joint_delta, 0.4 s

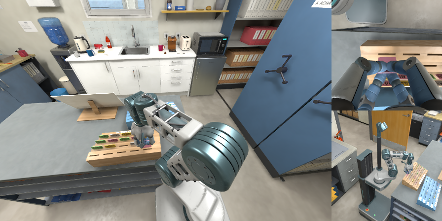R joints -42 3 -28 135 0 73 -9, 337 231 179, 1 0 -100, 68 74 1, 3, tips 0 -11 157, 12 0 156, 0 11 157, -11 0 157. Torso joints 588. Base. Camera 20 156 704, 71 -6 -70, -9 -100 0

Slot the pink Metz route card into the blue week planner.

R582495645349492509412497t500509496i487500493m500486492r515500492 B500500500
